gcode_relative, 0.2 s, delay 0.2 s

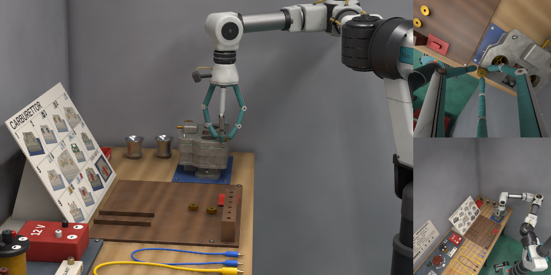R 177 -573 123, 0 0 -100, -57 -82 0, 30, tips 0 -22 199, 19 11 199, -18 11 199. Base. Camera 1109 966 644, -48 -83 -28, -87 49 2

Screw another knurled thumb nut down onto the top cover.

G91 G1 X-0.1 Y0.7 Z-0.1 A0.0 B-0.1 C25.4 S29.7
M100 (thumb) 0.0 1.0 0.0
M100 (index) -1.0 -0.6 0.0
